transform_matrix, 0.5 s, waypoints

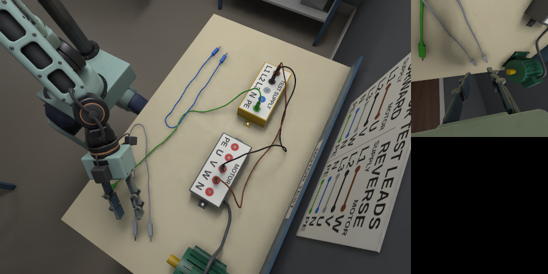R 418 -239 89, 43 -54 -72, 86 49 14, 46. Base. Camera 631 -142 700, -21 28 -94, 86 50 -5
matrix: -0.281 0.860 0.427 0.418 0.682 0.492 -0.542 -0.239 -0.676 0.138 -0.724 0.089; gripper: 0.046
base: 0.000 0.000 0.000

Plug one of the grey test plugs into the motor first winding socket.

matrix: -0.395 0.830 0.395 0.415 0.597 0.558 -0.576 -0.253 -0.698 0.008 -0.716 0.067
